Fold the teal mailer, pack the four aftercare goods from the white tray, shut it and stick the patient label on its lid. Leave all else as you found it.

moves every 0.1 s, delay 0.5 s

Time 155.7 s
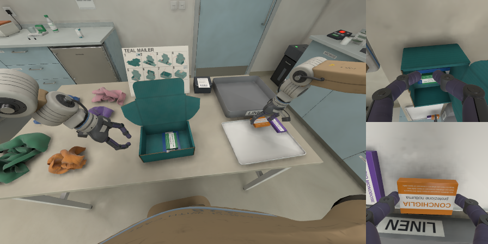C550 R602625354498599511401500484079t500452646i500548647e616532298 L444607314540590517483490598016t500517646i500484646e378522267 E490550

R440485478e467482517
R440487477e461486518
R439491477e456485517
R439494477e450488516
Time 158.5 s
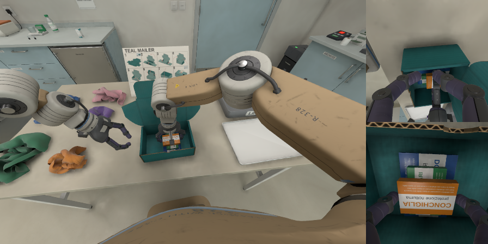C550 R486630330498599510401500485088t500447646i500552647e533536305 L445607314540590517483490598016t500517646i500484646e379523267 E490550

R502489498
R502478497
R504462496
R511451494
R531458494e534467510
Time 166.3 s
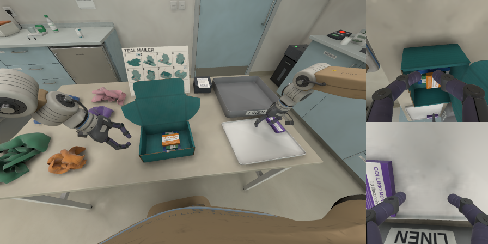C550 R612631353498599510401500486063t500460646i500540647e617538297 L444607314540590517483490598016t500517646i500484646e378523267 E490550

R531495503
R538499505
R538501505500500500500
R526504504
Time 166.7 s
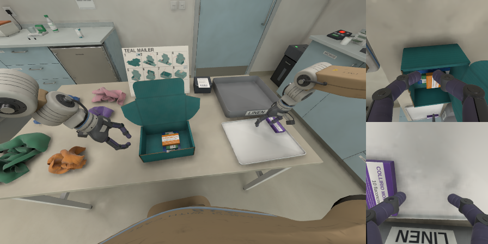C550 R613629353498599511401500484063t500460646i500540647e618537296 L444607314540590517483490598016t500517646i500484646e378523267 E490550

R510507500
R499505498
R494501498
R490499497
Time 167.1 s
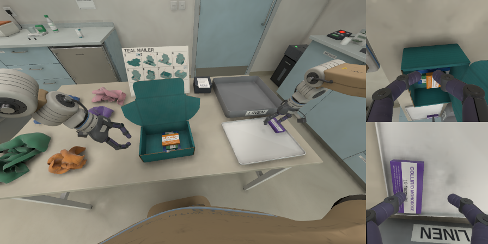C550 R628629356497599510401499483064t500460646i500540647e615539298 L444607314540590517483490598016t500517646i500484646e378523267 E490550

R488500496
R491503496
R495507497
R497506498
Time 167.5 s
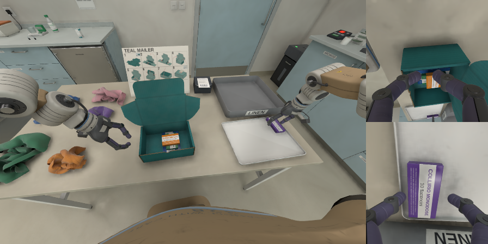C550 R630632356498599511401499483064t500460646i500540647e614541300 L444607314540590517483490598016t500517646i500484646e378523267 E490550

hold
hold
Rt500506500i500494500
Rt500502500i500498500
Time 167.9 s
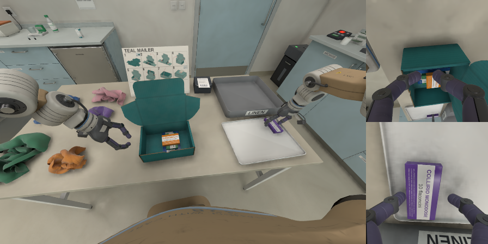C550 R627634355498599511401500484064t500459646i500540647e615541299 L444607314540590517483490598016t500517646i500484646e378523267 E490550

Rt500505500i500492499
Rt500507499i500489498
Rt500507499
Rt500507499i500491499
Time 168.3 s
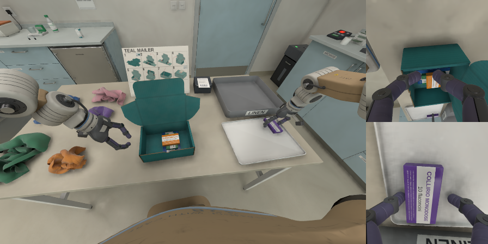C550 R626635355498599511401500484062t500461646i500539647e615542299 L444607314540590517483490598016t500517646i500484646e378523267 E490550

Rt500507499i500492499
Ri500492499
Ri500491499
hold
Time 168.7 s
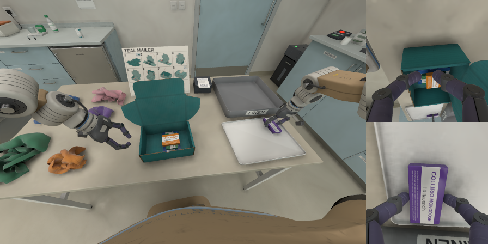C550 R627635355498599511401500484046t500467645i500530646e615542299 L444607314540590517483490598016t500517646i500484646e378523267 E490550

hold
R498487498
R493477496
R476474491
R458475486
R446474483
R441474482
R439475481
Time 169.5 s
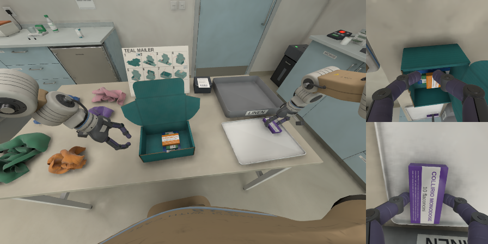C550 R626633355498599511401500484045t500468645i500530646e615541298 L444607314540590517483490598016t500517646i500484646e378523267 E490550

R438477481e488485510
R437478481e482478514
R437481480e475478518
R435484479e470479520
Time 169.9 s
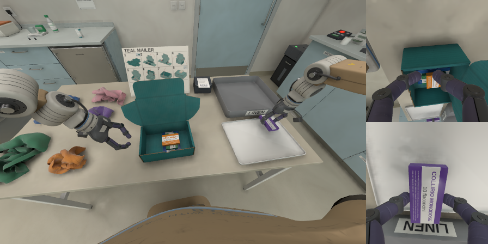C550 R608622350498599511401500484045t500468645i500530646e621534293 L444607314540590517483490598016t500517646i500484646e378523267 E490550

R435487480499501501500e464482522
R435491480e459487523
R435493480e452488522
R435495479e447486519
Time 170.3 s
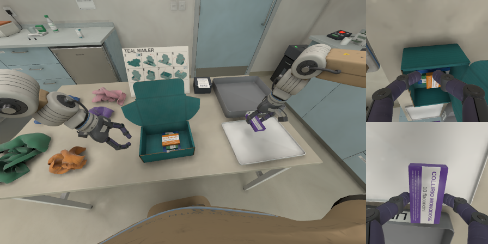C550 R587614344498599512401500484045t500468645i500530646e618529295 L444607314540590517483490598016t500517646i500484646e378523267 E490550

R436496480e445490516
R435497482e442497514
R434498484e439500510
R435499490
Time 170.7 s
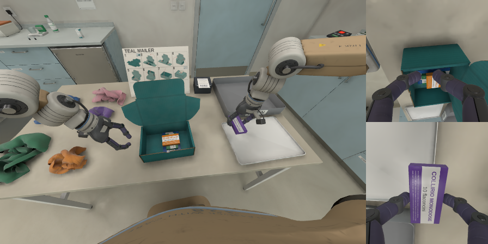C550 R557609336498599511401500485045t500468645i500530646e599520306 L444607314540590517483490598016t500517646i500484646e379523267 E490550

R434499494
R433499498
R435503500
R446515503
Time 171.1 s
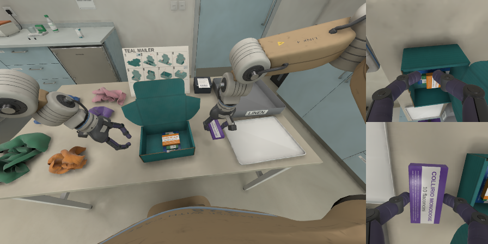C550 R533608329498599511401500484045t500468645i500530646e582517311 L445607314540590517483490598016t500517646i500484646e379523267 E490550

R458528505
R477534506
R493533505
R502526503
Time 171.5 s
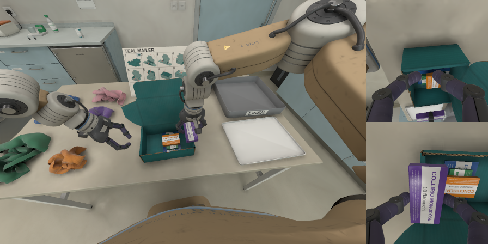C550 R505608327499599510401500485045t500468645i500530646e555518311 L445607314540590517483490598016t500517646i500484646e379523267 E490550

R503519501t500505500i500493499
R502509500t500502500i500498500
R501502499500500500500t500499500i500501500
Rt500497500i500503500
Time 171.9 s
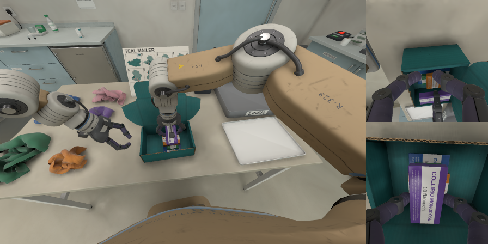C550 R487620329498599510401500485045t500468645i500530646e535530306 L445607314540590517483490598016t500517646i500484646e380523268 E490550

R502499499t500495500i500505500
Rt500494500i500507500
Rt500497500i500505500
hold
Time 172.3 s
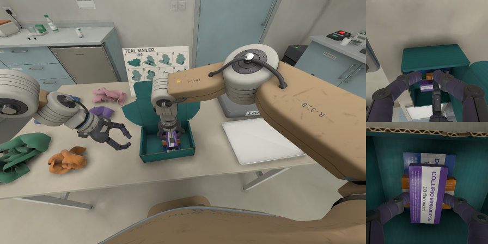C550 R486627329498599511401500484046t500468646i500531647e534534306 L445607314540590517483490598016t500517646i500484646e379523267 E490550

R501497499
R501489498
R502479497
R506463496499501502500
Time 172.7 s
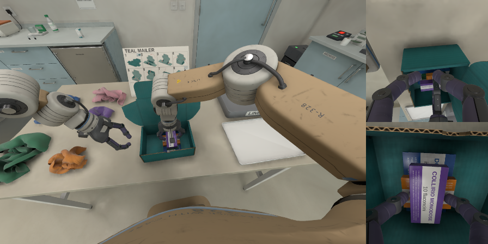C550 R487627330498599510401500484058t500462646i500536647e534534306 L445607314540590517483490598016t500517646i500484646e379523267 E490550

R511452494497503505500i500499500
R523452496492509512500t500504500i500494500
R536459499488515520500t500505500i500495500e583487520
R544467502485517525500t500501500i500499500
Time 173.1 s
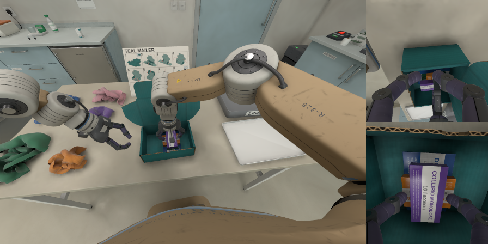C550 R486624329498599510401500484059t500462646i500538646e535531306 L445607314540590517483490598016t500517646i500484646e379523267 E490550

R546470501484518527500t500504499i500494499
R545473501483518527500t500505500i500496500
R545474501483518527500t500503500i500496500 L502499499
R544475502483518527500t500503501i500497501 L511501502500500502500
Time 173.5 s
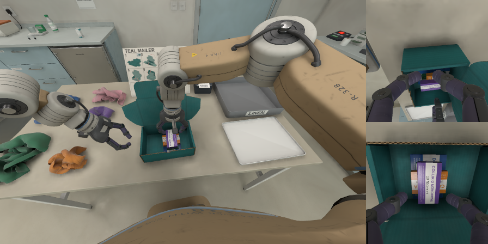C550 R492607328487599505401487493055t500464646i500535647e557522313 L445607314540590517483490598016t500517646i500484646e380523268 E490550

R542474503483518526500t500502500i500497500 L522504507499500505500
R532475512482519524500t500506499i500492498 L537510513499500508500
R518476522480520521500t500501500i500498500 L545517517499501509500
R500478534477520516500t500504499i500494499 L537532516499501507500
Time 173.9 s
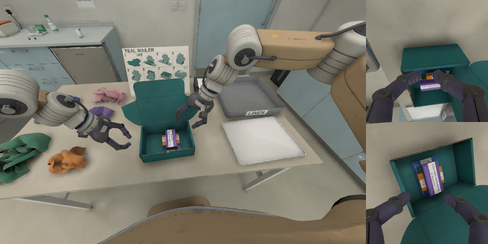C550 R507596328455589493412457520046t500468645i500531646e588527312 L444607314540590517483490598016t500517646i500484646e379523267 E490550

R484479544475520512500t500501501i500501501 L524544513499500505500
R472480550474519510500t500502500i500497500e467503525 L512547509500499503500e530529517
R470482550475518508500t500500501i500502501e460503526 L507541506501499502500
R475484541480515506500e464500521 L504532502
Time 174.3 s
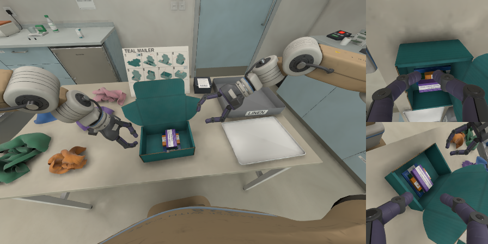C550 R523584332422562492446438557035t500473645i500525646e618539297 L456611318533593515484490598016t500517646i500484646e394523281 E490550

R482489529486512504500e472502515 L503524500
R490493515493507502500e483501508 L501513498
R496497504e492501504
Re497500501 Li500497503
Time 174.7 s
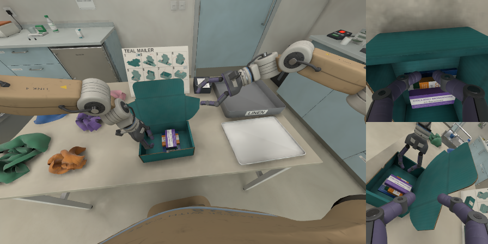C551 R516575351411545496475458587032t500474646i500523646e607541304 L465628324526596513485490598016t500517646i500484646e408534288 E490550

hold
L499499500500500500500i500495504
hold
Li500495504
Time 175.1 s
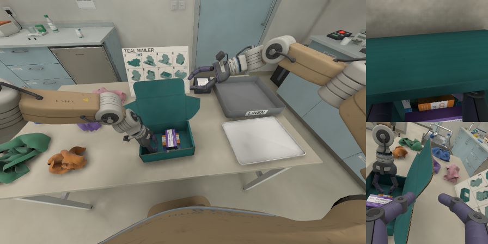C550 R510571362408540500489473596034t500474646i500525647e600541308 L467636324526596514485490598013t500517646i500487644e410538289 E490550

Li500495504
L500499499i500494503
L500499499
hold
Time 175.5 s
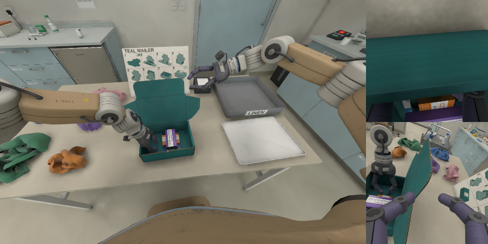C550 R510571362408540501489473596034t500474646i500525647e600541308 L467635324526596514485490598014t500517646i500486645e410537289 E490550

L499500498i500493502
hold
hold
L499499499
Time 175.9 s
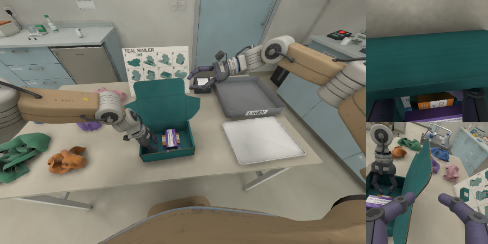C550 R510571362408540501489473596034t500474646i500525647e600541308 L467635324526596514485490598014t500517646i500486647e410537289 E490550

Li500494502
hold
hold
R497499498t500501500i500499500 Li500495501
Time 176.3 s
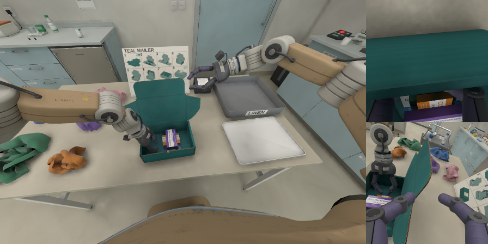C550 R510571362408540501489473596034t500474646i500525647e600541308 L467635324526596514485490598016t500517646i500484647e410537289 E490550

R489501495502499500500 Lt500501500i500494501
R480503492504498500500t500502500i500498500
R473505490507497500500t500501500i500499500 Lt500501500
R473506492509497500500 Li500496501
R482504494513495500500t500505498i500493498
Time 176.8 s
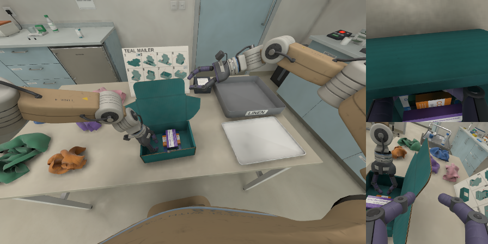C550 R510571362408540501489473596034t500474646i500525647e600541308 L467634324526596514485490598017t500517646i500482648e410537289 E490550

R493501496518492500500t500505500i500495500 Li500497500
R499499498522490500500t500506498i500491497 Li500498500
R500499497524490500500t500502501i500498501
R500499495525490500500t500503499i500496499 Li500499501
